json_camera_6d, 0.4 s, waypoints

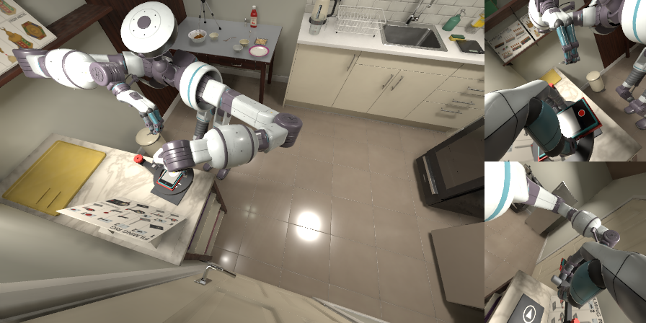R -387 -144 770, 6 78 62, 88 25 -41, 11, tips 22 41 153, 34 74 154, 10 72 154. L -280 29 738, 0 47 88, 90 38 -20, 68, tips 22 -16 153, 30 -104 154, 6 -104 155. Base. Camera 1826, -3 -49 -87
{"right": {"position": [-0.387, -0.144, 0.770], "rotation": [0.474, -0.569, 0.672, 0.878, 0.249, -0.409], "gripper": 0.011, "thumb": [0.022, 0.041, 0.153], "index": [0.034, 0.074, 0.154], "middle": [0.010, 0.072, 0.154]}, "left": {"position": [-0.280, 0.029, 0.738], "rotation": [0.428, -0.795, 0.430, 0.904, 0.379, -0.199], "gripper": 0.068, "thumb": [0.022, -0.016, 0.153], "index": [0.030, -0.104, 0.154], "middle": [0.006, -0.104, 0.155]}, "base": [0.000, 0.000, 0.000]}

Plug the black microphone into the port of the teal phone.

{"right": {"position": [-0.252, -0.110, 0.781], "rotation": [0.402, -0.731, 0.552, 0.916, 0.316, -0.249], "gripper": 0.000, "thumb": [0.025, 0.074, 0.141], "index": [0.032, 0.059, 0.148], "middle": [0.008, 0.057, 0.147]}, "left": {"position": [-0.279, 0.029, 0.738], "rotation": [0.427, -0.795, 0.431, 0.904, 0.378, -0.197], "gripper": 0.052, "thumb": [0.023, -0.033, 0.151], "index": [0.030, -0.091, 0.153], "middle": [0.006, -0.096, 0.154]}, "base": [0.000, 0.000, 0.000]}
